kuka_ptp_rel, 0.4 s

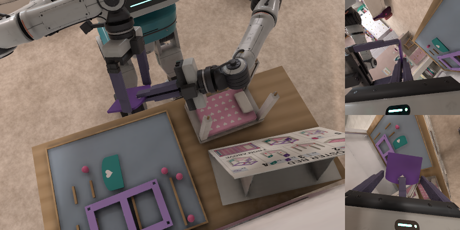R joints 124 37 -86 115 -87 99 -153, 453 -144 288, 51 -9 -85, -65 62 -45, 128. L joints 99 17 -92 69 -18 63 -18, 465 -133 283, -33 -88 -35, 62 8 -78, 5. Torso joints 299. Base. Camera 823 -191 963, -37 15 -92, 41 91 -1

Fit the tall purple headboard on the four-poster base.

R: PTP_REL {A1 3.26, A2 1.18, A3 1.35, A4 -1.31, A5 5.04, A6 1.54, A7 5.58}
L: PTP_REL {A1 2.49, A2 0.38, A3 0.05, A4 -0.43, A5 0.18, A6 1.32, A7 2.52}
L: GRIP(0.0)
